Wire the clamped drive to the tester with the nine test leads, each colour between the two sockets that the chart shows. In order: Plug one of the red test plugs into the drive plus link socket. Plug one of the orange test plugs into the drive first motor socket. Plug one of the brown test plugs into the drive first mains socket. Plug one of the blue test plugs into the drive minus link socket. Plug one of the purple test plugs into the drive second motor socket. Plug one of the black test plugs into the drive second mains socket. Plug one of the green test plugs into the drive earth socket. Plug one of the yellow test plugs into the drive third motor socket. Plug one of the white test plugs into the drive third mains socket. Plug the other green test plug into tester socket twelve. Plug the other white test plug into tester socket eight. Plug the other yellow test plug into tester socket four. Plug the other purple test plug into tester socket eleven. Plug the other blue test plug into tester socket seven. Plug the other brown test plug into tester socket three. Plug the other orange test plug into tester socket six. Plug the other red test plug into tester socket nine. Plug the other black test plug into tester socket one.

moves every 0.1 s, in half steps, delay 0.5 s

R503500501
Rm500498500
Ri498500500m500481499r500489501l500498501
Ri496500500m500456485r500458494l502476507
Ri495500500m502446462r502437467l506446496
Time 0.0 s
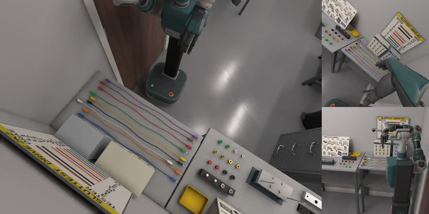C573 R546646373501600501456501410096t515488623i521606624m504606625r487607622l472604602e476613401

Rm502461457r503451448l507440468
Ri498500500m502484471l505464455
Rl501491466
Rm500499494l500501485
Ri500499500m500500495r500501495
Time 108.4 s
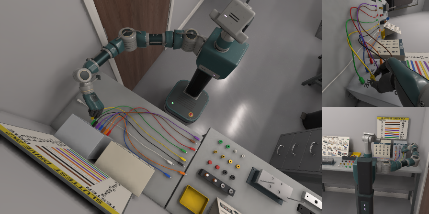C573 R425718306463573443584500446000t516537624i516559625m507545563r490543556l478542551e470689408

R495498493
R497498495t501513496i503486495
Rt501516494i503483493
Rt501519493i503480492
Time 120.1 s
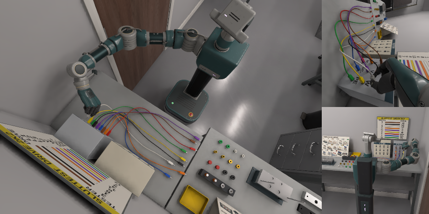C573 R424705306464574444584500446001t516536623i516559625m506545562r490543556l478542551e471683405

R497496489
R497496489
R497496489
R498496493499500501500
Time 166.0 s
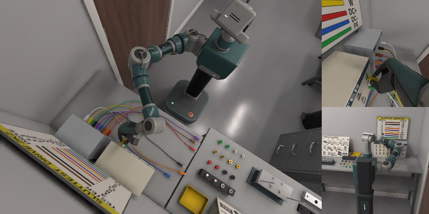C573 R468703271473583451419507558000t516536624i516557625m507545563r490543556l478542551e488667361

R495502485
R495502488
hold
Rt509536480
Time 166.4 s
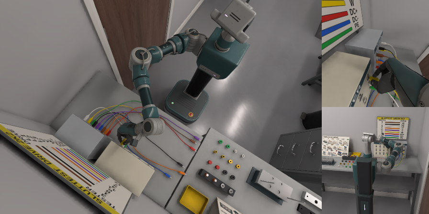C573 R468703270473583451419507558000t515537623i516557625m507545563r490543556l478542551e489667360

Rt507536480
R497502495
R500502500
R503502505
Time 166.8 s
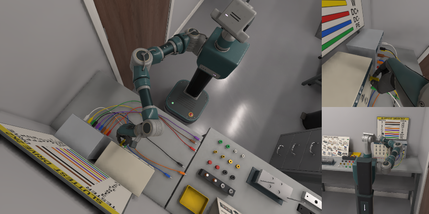C573 R467703269473583452419507558000t514538623i516558625m507546563r490543556l478542551e490667359

R506502508
hold
hold
hold
Rt502520492i504479491
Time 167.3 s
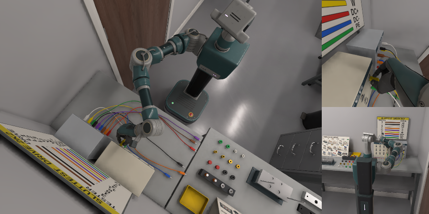C573 R467703269473583451419507558000t514537623i516558625m507546563r490543556l478542551e489667359

Rt499500500i500499500
Rt500499500i500501500
Rt500499500i500502500
Rt500499499i500502499
Rt500499499i500502499
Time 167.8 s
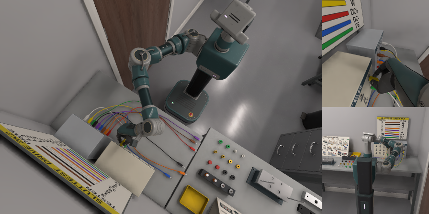C573 R467703270473583451419507558000t515537623i516557625m507546563r490543556l478542551e488667360

Rt499496500i499504500m500498503r500498503l500499503
Rt499495501m500499504r500497504
R506494503t500497501m499499507r500498506l501498506
R506488505m499500505
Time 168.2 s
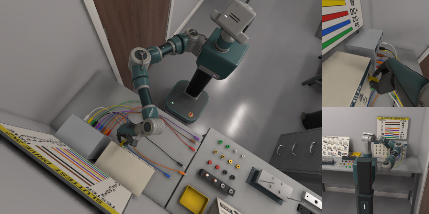C573 R467704270473583451419507558004t516534624i516560625m507546563r490543556l478542551e488667360

R515478516500496500500m500500502l500500503
R529470531500490500500m500500502r500500502l500500502
R546470547499480501500m500500502r500500502l500500502
R567480560500470503500r500500502
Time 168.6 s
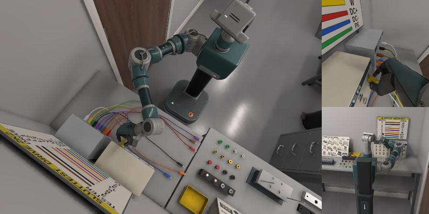C573 R467704270473583451419507558010t515530624i515564625m507544566r490541559l478541554e488667361

R586490563500460503500m500500502r500500502
R599502557499456501500m500500502
R609512544499454501500m500500502
R613522529499452501500
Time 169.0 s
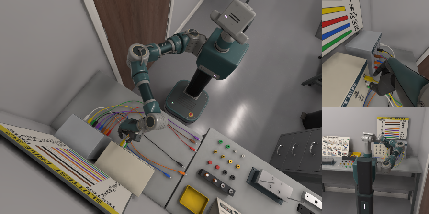C573 R472699275475583450416507553010t515529624i515564625m506544571r490540564l478540558e487665364

R616526521499452501500
R617528514499454501500
R618530512500454503500
R617530511501454501500
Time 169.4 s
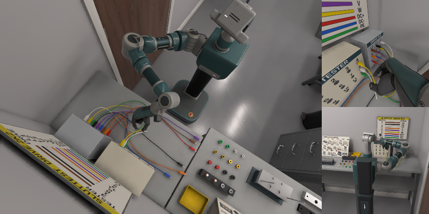C573 R490698287489582443404506527010t515529624i515564625m506543573r490540566l478539559e480664377

R614530511500454500500e510504477
R611530508499454501500e513506471
R605536506499456501500
R596542500499458501500
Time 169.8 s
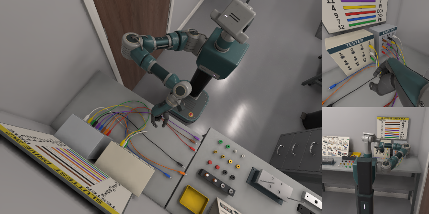C573 R515703291508581442400504493010t515529624i515564625m506543574r490540566l478539559e479665379

R583548494499460501500
R572554489499462501500
R559556486497466500500
R549558482499468499500
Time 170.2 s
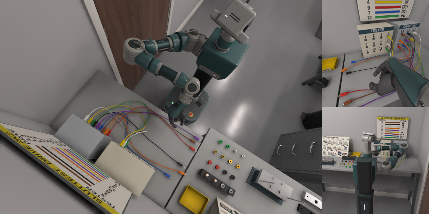C573 R540710292525581447408503460010t515529624i515564625m506543574r490540566l478539559e481666373

R537558480500472500500
R531556480499474501500
R526546483497480500500
R518532489500486500500e501514496
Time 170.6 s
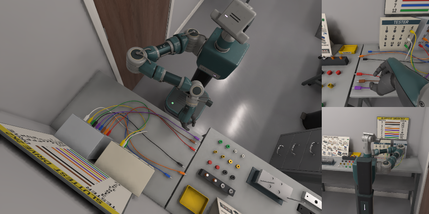C573 R557721291538581456424501435010t515529624i515564625m506543574r490540566l478539559e484673365

R511518494500492500500
hold
hold
hold
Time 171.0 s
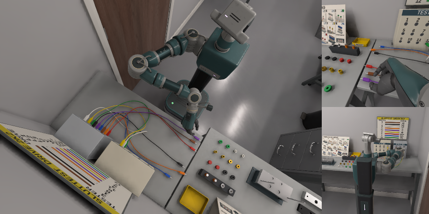C573 R565733287546581464439500421010t515529624i515564625m506543574r490540566l478539559e485681361

hold
R507502495
R509506490
R513514482
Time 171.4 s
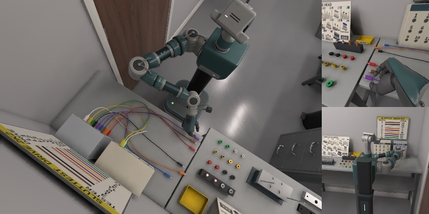C573 R567737286548581467443500418010t515529624i515564625m506543574r490540566l478539559e486684360

R513518479500502500500
R513522482
R512522487
R507520493
R504516498
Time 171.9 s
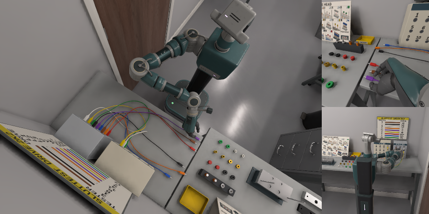C573 R568738284548581466443500418010t515529624i515564625m506543574r490540566l478539559e486684359

R503512500
R503508500
hold
hold
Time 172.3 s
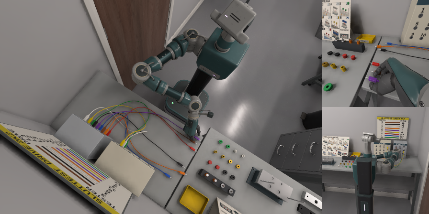C573 R570742281548581466442501419010t515529624i515564625m506543574r490540566l478539559e489688355

R500500497t499505500i500496500
R500498494
Rt499505500i500496500
Rt500505500i501496500
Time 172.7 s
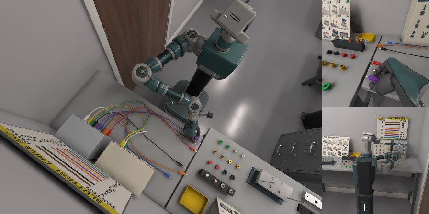C573 R570744281548581466442500419010t516529624i515564625m506543574r490540566l478539559e490690355

Rt500505500i501496500
Rt500504499i501496499
Rt501514494i502486494m500500498r500500498l501500498
Rt502524489i504476489m500500497r500500497
Rt503527488i505474488m500500497r500500497l501500497
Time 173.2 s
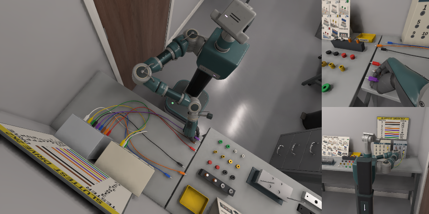C573 R570744280548581466442501419004t515534625i516560625m506543574r490540566l478539559e490690355

Rm500500497r500500497
R503498500m500500497r500500497l500500498
R503492500m500500497r500500497l500500498
R499482501500502500500m500500497r500500497l500500498
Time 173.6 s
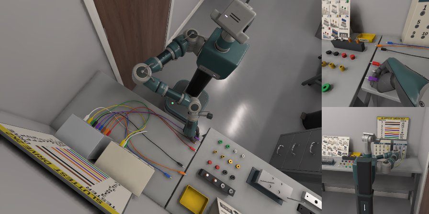C573 R570744280548581466442500419000t515536624i516558625m506544573r490540565l479539559e490690355

R486470501500510500500
R470462500500518500500t504526488m500500497r500501497l500501498
R446460500500530500500
R425462500501540499500m500500497l500501498
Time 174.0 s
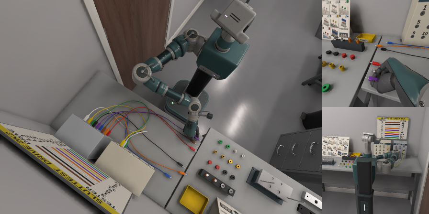C573 R570744280548581466442500419000t515536624i516557625m507544569r490540561l479540556e490690355

R412468499503548497500m500501498r499501499e484476524
R406474497503552500500
R406480497503552500500
R406482497501552499500r500502499l500501499
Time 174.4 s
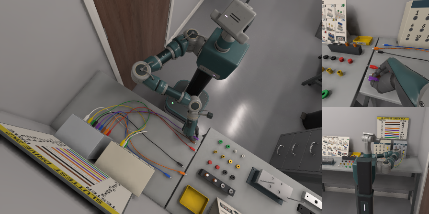C573 R566738280546581463436501423000t515537624i516558625m507544566r490540558l479540553e489686356

R404484497501552499500
R404486497501552499500
R405488495503552497500
R405490495504552498500
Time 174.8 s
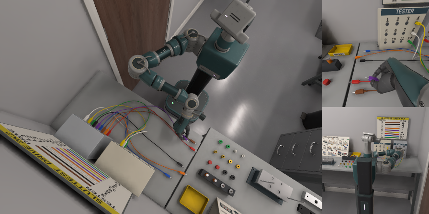C573 R547731279532581450414502448000t515537624i516558625m507545563r490542556l478541551e485681361

R405490492503552500500
R409492491501552499500
R416496486501548499500
R421502483501546499500
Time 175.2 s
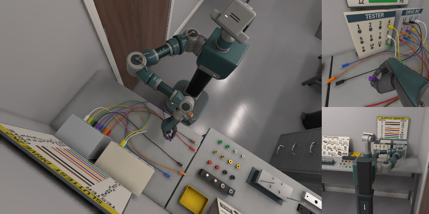C573 R525728278513581442401505484000t515537624i516558625m507545563r490543556l478542551e483680364

R432510477501540499500
R445514472501534499500
R459516471501526501500t503527488i505474487
R469516475501518501500
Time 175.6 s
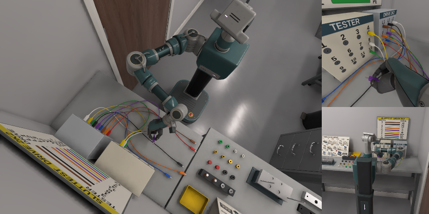C573 R503726277492582443403507523000t515537624i516558625m507545563r490543556l478542550e483680364

R483512482
R492506490
R498500496499500501500
hold
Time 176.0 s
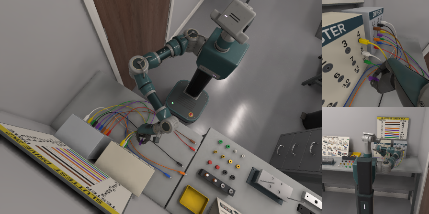C573 R487728272477583449414508551000t515537624i516558625m507545563r490543556l478542550e487682358

hold
hold
hold
R503498497500504500500
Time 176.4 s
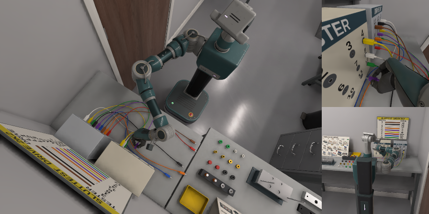C573 R482731268473583452418507558000t515537624i517558625m507545563r490543556l478542550e490683354

R500498494500506500500
R500498492500508500500
R498496490500508500500
R497496489
R497498489
R498500493
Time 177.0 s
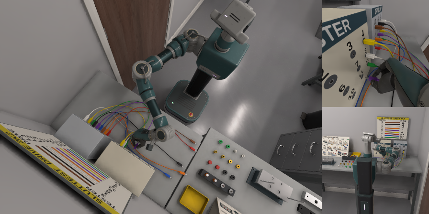C573 R482731268472583452419507558000t515537624i517558625m507545563r490543556l478542550e491683354

R501500496
R501500496
hold
hold
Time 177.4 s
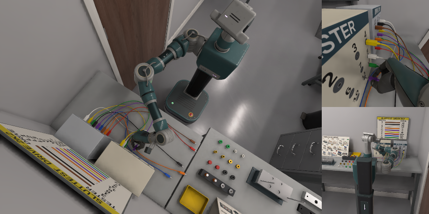C573 R481730265470583453422507562000t514537624i517558625m507545563r490543556l478542550e493684351

hold
R503500497t506535481i507465480
R503500494t506537480i507463478
R500500492t507538479
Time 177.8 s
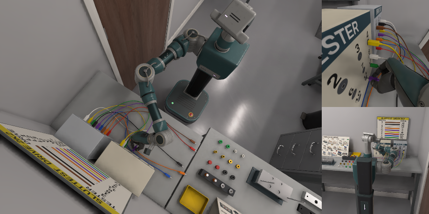C573 R480730265470583453422507562000t514537624i516558625m507545563r490543556l478542550e494684350

R497500489
R498500487
R496500486
R496502486i508462477
R495502485
